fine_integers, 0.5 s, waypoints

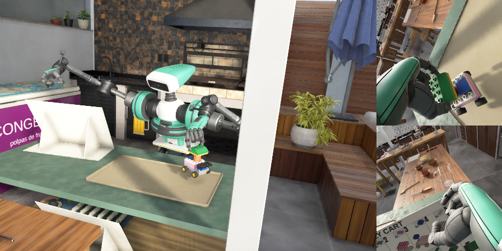R 580 -421 339, 20 80 -57, 97 -25 -1, 22, tips 16 21 106, 17 73 107, 6 44 74, -10 40 66, -22 39 59. L 465 411 158, 5 25 -97, -97 22 1, 36, tips 13 -14 124, 17 -86 124, 6 -45 62, -10 -43 56, -22 -41 51. Base. Camera 1533 996 568, -83 -49 -25, -53 85 7
58035,-42078,33938,-18730,-14447,-9702,2231,1644,2106,10633,1674,7322,10720,643,4351,7417,-988,4043,6587,-2166,3914,5948,46540,41080,15839,-18275,23002,2470,3635,1337,-1412,12386,1682,-8552,12438,620,-4541,6235,-1006,-4266,5581,-2185,-4147,5074,0,0,0

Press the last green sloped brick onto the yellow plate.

58038,-42112,33890,-18736,-14443,-9703,2278,1639,2092,10631,1676,7326,10716,641,4351,7426,-992,4043,6597,-2149,3914,5891,42791,54393,15870,-10064,27119,1563,2175,1979,-5926,10860,2097,-3424,10775,622,-4544,6227,-1061,-4236,5610,-2116,-4075,5148,3,3,1
